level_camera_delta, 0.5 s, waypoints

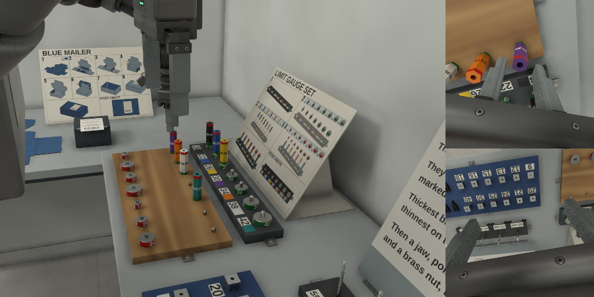R -69 154 512, 0 100 0, -40 0 92, 110. L -135 449 1149, 0 100 0, 21 0 98, 35. Base. Camera 540, 1 41 91, 100 -3 0

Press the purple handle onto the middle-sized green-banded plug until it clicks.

R500500500 L501540500500500500500 B500500500
